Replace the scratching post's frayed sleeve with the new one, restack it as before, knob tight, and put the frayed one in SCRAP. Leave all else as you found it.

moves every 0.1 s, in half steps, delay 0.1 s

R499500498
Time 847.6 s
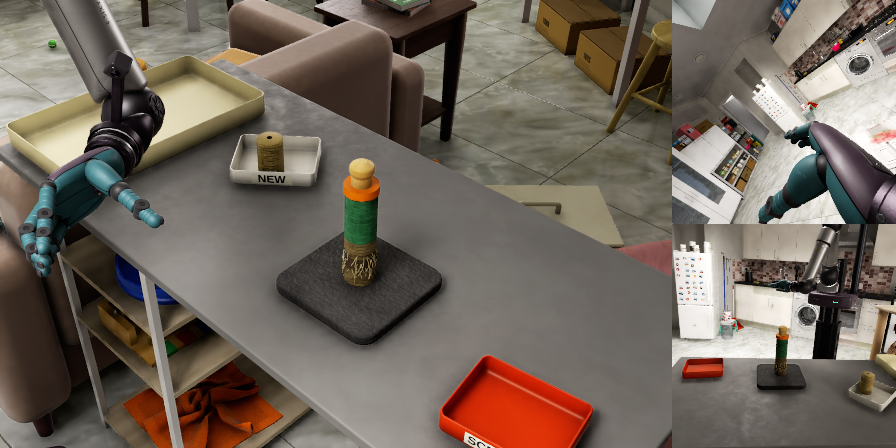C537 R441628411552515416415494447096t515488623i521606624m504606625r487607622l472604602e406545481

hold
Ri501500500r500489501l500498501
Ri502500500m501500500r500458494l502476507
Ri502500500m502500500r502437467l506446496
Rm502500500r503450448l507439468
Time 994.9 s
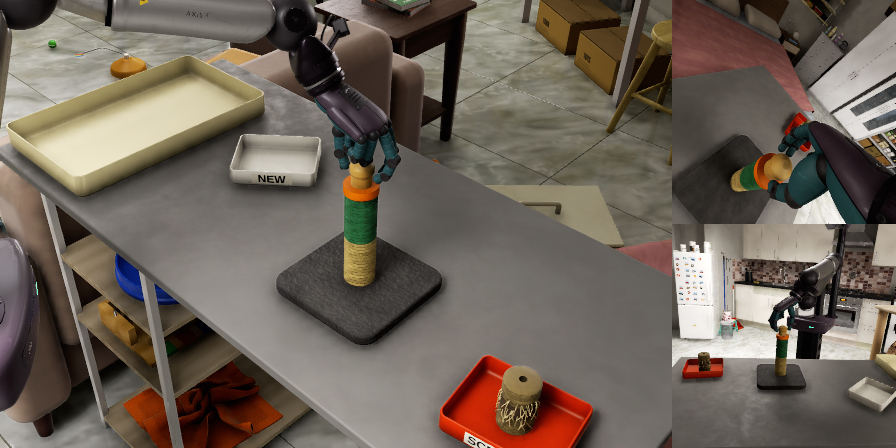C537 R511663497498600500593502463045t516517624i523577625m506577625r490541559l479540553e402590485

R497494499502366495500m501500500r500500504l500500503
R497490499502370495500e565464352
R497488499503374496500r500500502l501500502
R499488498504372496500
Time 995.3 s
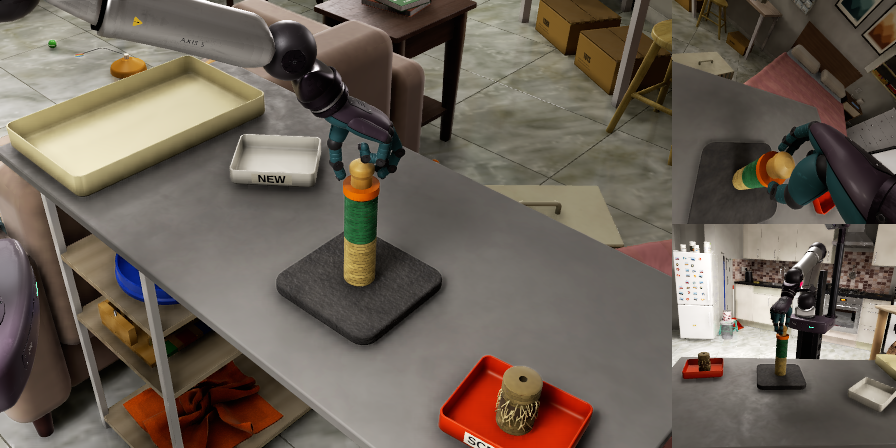C537 R511664498498600499591502541046t515516624i523577625m507577625r490541564l478539557e411579457

R500490500505366497500l500500502
R502490499506358499500
R501492497506352499500
R500492496507358501500
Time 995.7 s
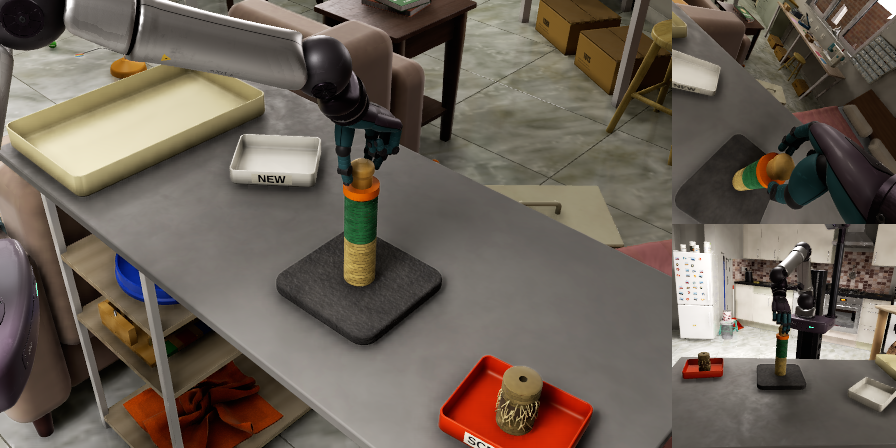C537 R511663498499600498552502585046t515516624i523577625m507577625r490541566l478539559e422581446

R499494494507392501500
R499496494505434502500t500507500i500493500m500494500
R499496494503470501500t500512500i500489500m500489500
R498498496501492502500t500508500i500492500m500492500
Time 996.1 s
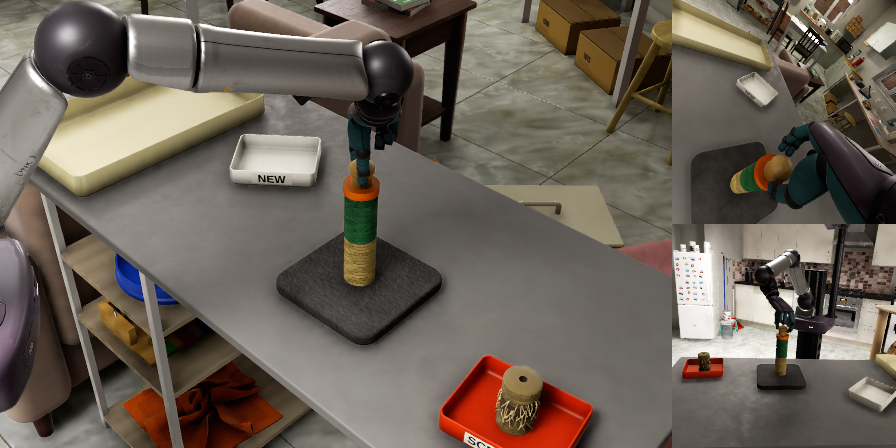C537 R511663498500600500492500600043t515517624i523576625m507576625r490541566l478539560e436592441

R496498497500504500500t500503499i500501500m500501500l501500499
R499500498500514500500t500510497i500500499m499500498r500500497l501501498
R497498499500542500500t501517496i499496499m499496498l501500497e466470508
R497498499500570500500i499494498r500500497
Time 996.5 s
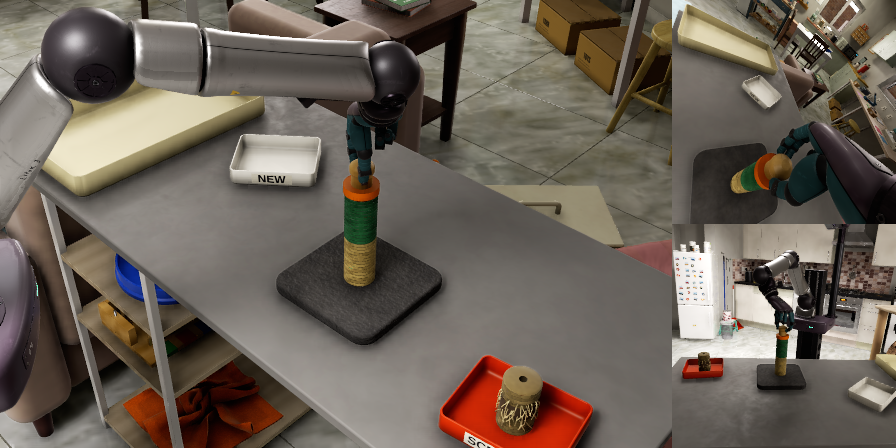C537 R511663497500600500492500600033t515523624i524571625m506571624r490541564l479539558e436591441

R498496501500592500500t502517496i499491498m500492498r500500497l500500498
R498498501500602500500t502517496m500492498l500500498
R498498501500608500500r500500497l501501498
R497498499501602497500r500500497l501501498
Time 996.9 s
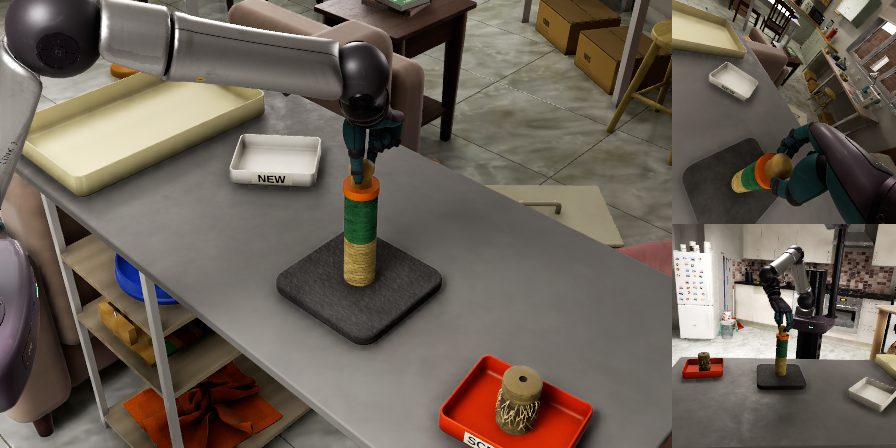C537 R511663498499600500529501596031t515523624i523569625m506570624r490540561l479539556e427585443

R499496498501576497500t503518496l500501498
Rr499501497l500500498
hold
Rl500501498
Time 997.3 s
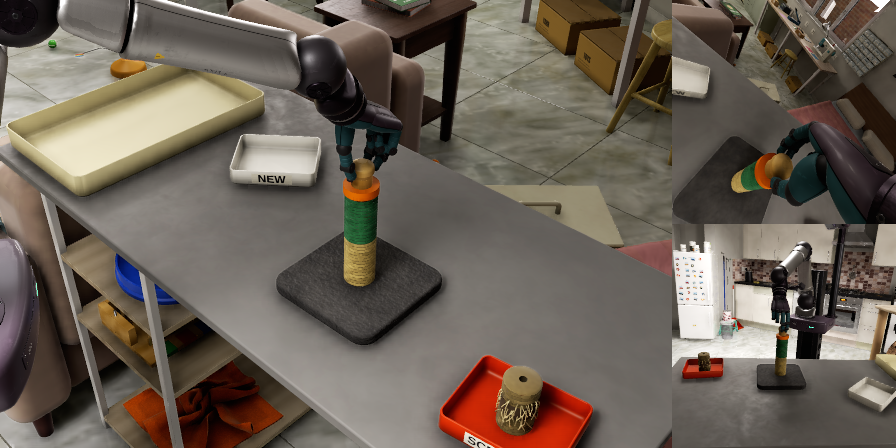C537 R511663498500600500568500573031t514523624i523569625m506570624r490541558l479540553e417579448

hold
Rr500501499l500501499
R497498499500502500500t503523494i499490498m500490497r500502499
R497498499500510500500t505533488i498485496m500485495
R497498499500520500500t505535487i498484495
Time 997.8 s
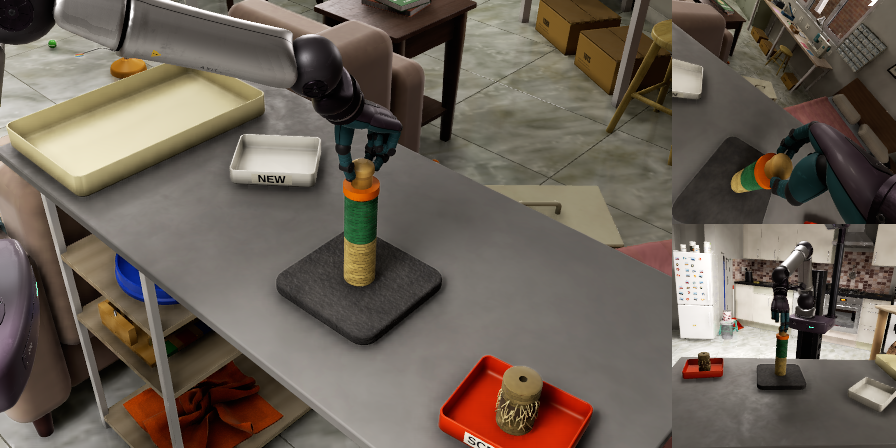C537 R511663498500600500570500572031t515523624i524569625m506570624r490542556l478541551e417579448

R497498499500528500500t505536486i498482495m499483494
R498498501500530500500
R499498498500522500500
hold
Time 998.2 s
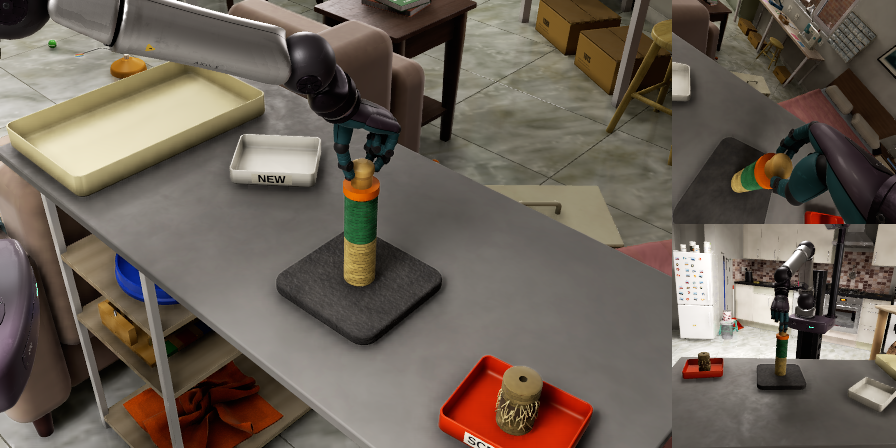C537 R511663498500600500577500563030t515524624i524569625m506569625r490543556l478541551e414578450

R499498498
hold
hold
R499498498500504500500
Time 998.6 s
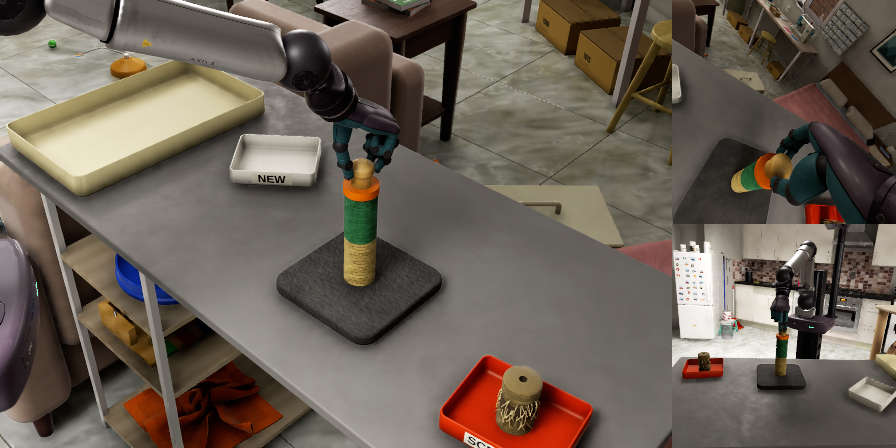C537 R511663498500600500581500559030t515524624i524568625m506569625r490543556l478541551e413578452

R499500498500516500500
R497500499500532500500
R497500499500544500500
R497500499500550500500
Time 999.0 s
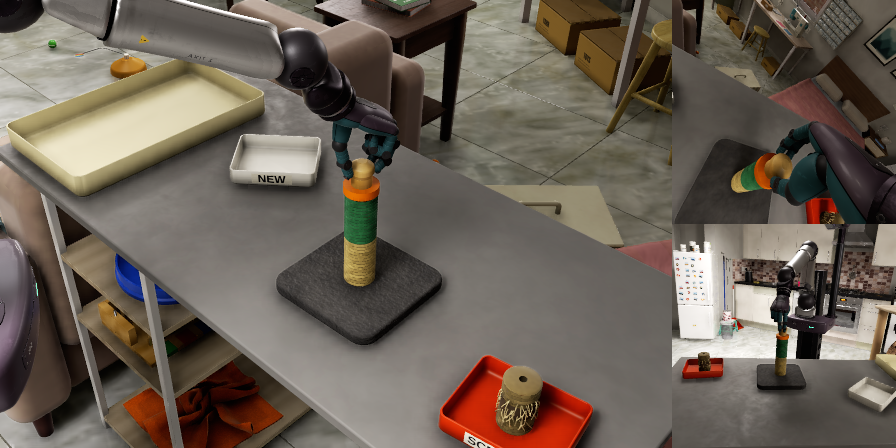C537 R511663498500600500586500551030t515524624i524568625m506569625r490543556l478541551e412578453

R499500498500552500500
R499500498500554500500
R499500498499554498500
R499500498499554498500
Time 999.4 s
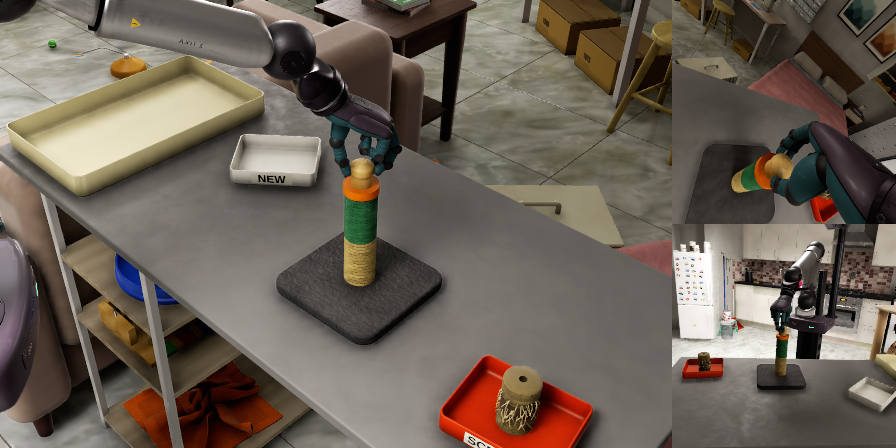C537 R511663498500600501597500523030t514524624i524568625m506569625r490543556l478541551e406579464

R499500498499554498500
R499498498500552500500t507536486e476528572
R498498496500538500500
hold
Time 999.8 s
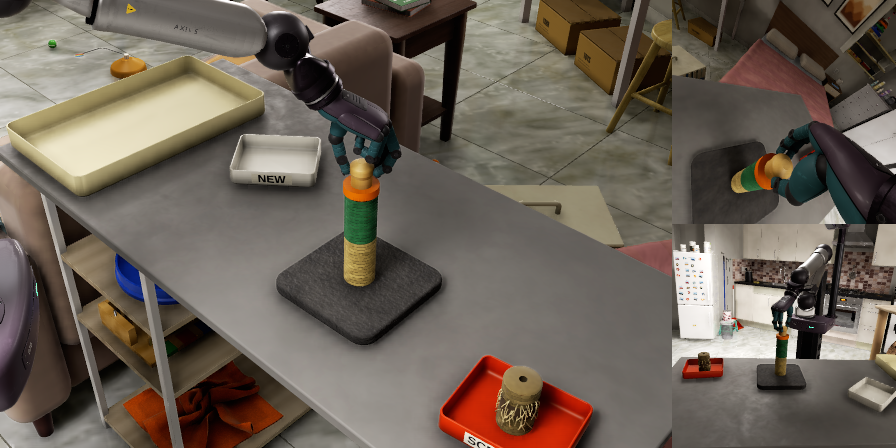C537 R511663498500600501600500500030t514524624i524568625m506569625r490543556l478541551e403582471

hold
hold
hold
hold
R499500498500518500500
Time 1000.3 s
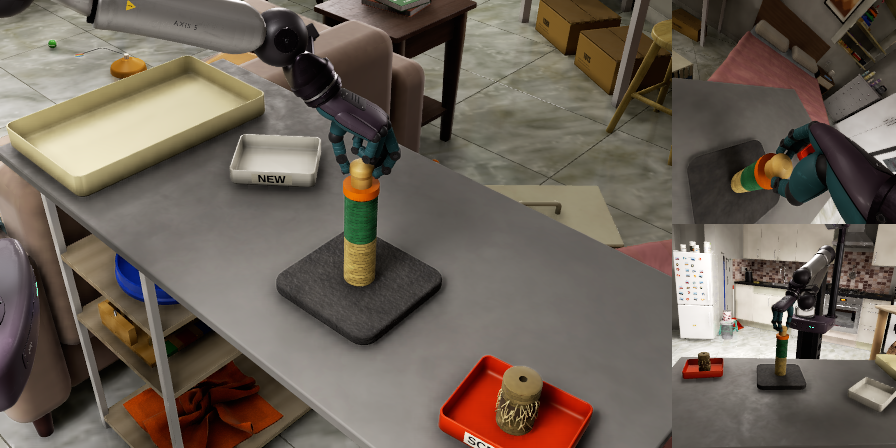C537 R511663498500600500600500494030t514524624i524568625m506570625r490543556l478541551e402583475

R498500496500532500500t509536486i497482494
R499500498500546500500
R499498498500548500500
R499498498500538500500
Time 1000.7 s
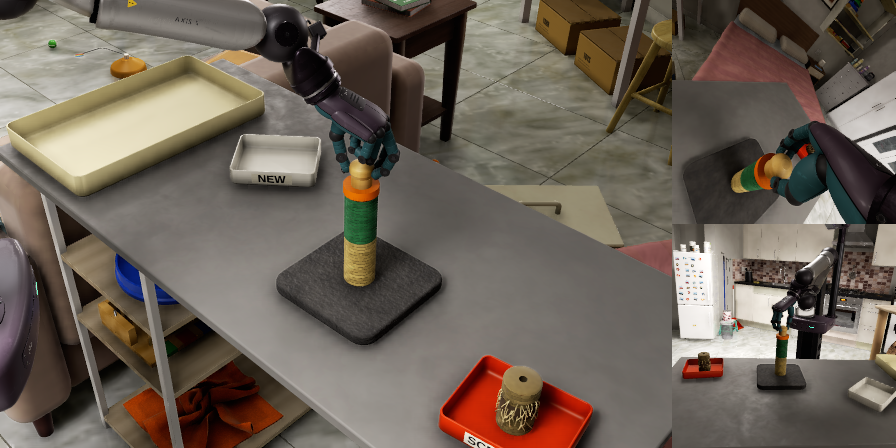C537 R511663498500600501598500479030t514524624i524568625m506569625r490543556l478541551e401585479

hold
hold
hold
hold
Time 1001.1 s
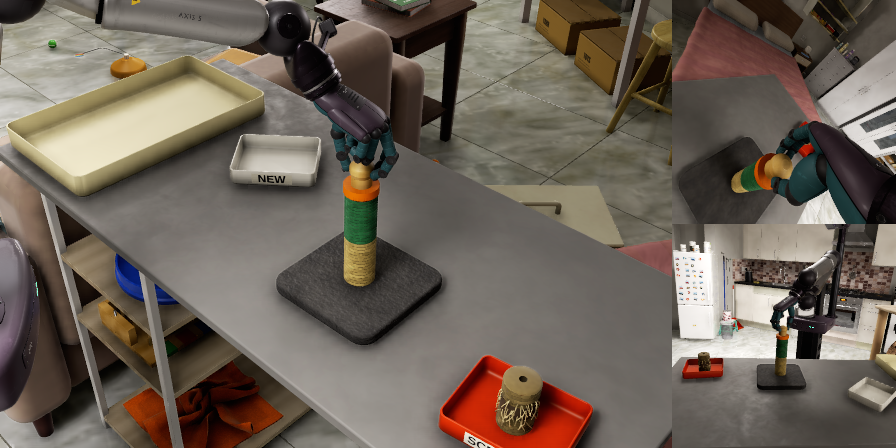C537 R511663498500600500594500467030t513524624i524568625m506570625r490543556l478541551e400589484

hold
R498498496500502500500t505519495i498491498m500491497
R498496496t500499500i500499500m500499500
R498492496t500498500i500502500m500502500
R498486496t500496500i500504500m500504500
R496472497t501490500i500511500m500510500r500499502l500499501
R496456497t502489500i499512500m500511500r500497503l501497503
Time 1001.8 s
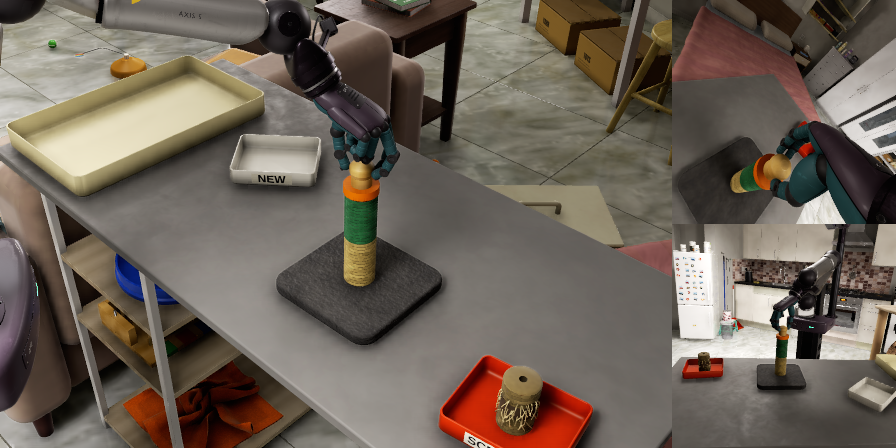C537 R511662498500600500594500466037t513520624i524572625m506573625r490543556l478541551e400589484

R494440496504500494500t501493500i499507500m500506500r500498506l501498505
R487428491506500486500t501498500r500499504l500499503
R457430477511500477500l500500502
R422440461513500469500r500500502l500500502
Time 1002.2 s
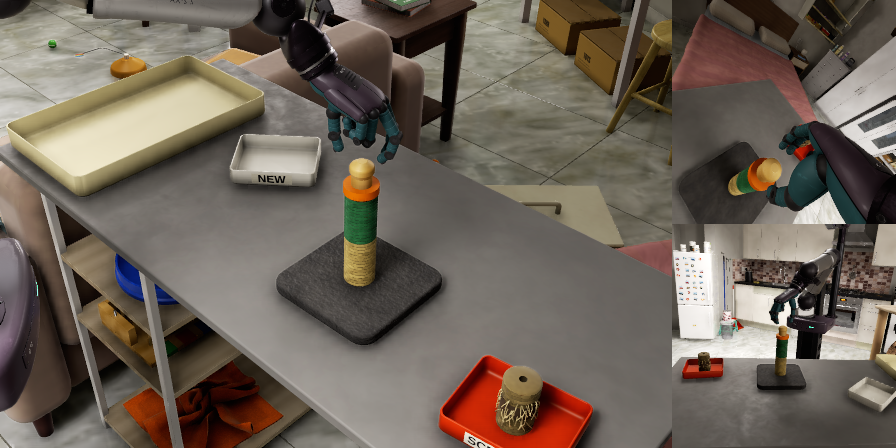C537 R511653497504600502594497466054t515512624i523581625m506581625r490540561l478539555e398586482

R399456450517500467500t500501500
R390472445515500468500r500500502l501500502
R404486452514500475500r500500502l501500502
R425492461511500481500r500500502
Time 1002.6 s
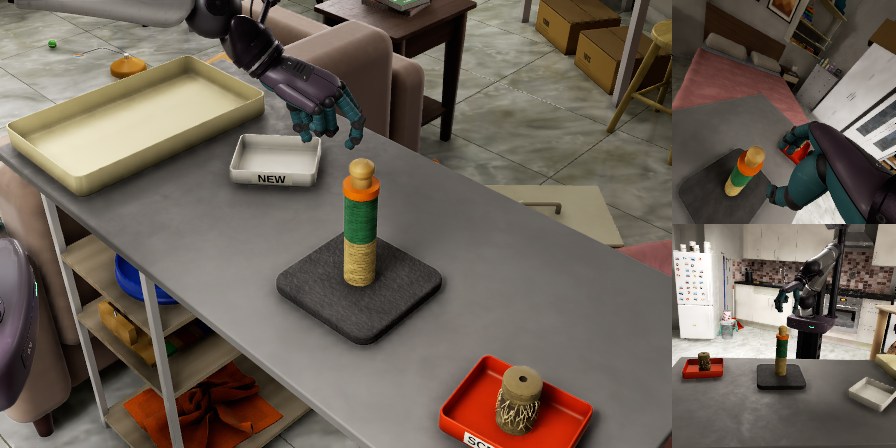C537 R497646491521597510592483465054t515512624i523581625m506581625r490540564l479539558e380578473

R452496475507500487500r500500502
Rl500500501
hold
hold
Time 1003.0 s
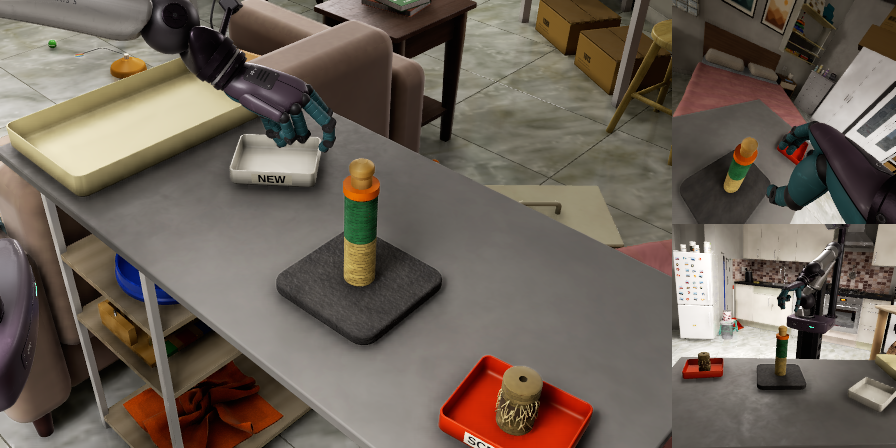C537 R490645487528595514591479464054t515512624i523581625m506581625r490540566l479539559e368575467

hold
hold
hold
hold
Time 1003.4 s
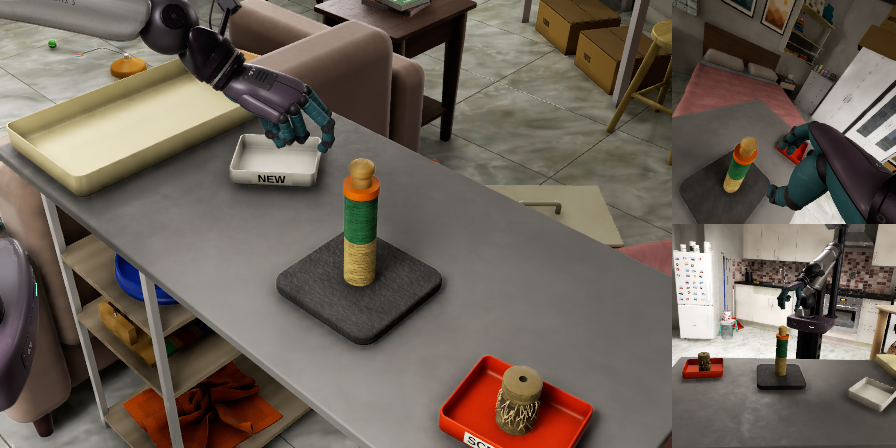C537 R490645487528595513591478464054t515512624i523581625m506581625r490540566l479539560e368575467

hold
hold
hold
hold
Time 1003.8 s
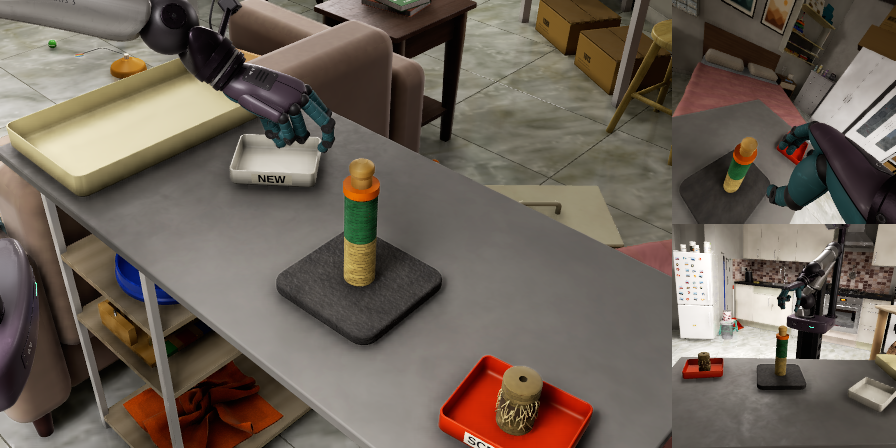C537 R490645487528595513591478464054t515512624i523581625m506581625r490540566l479539560e368575467

done
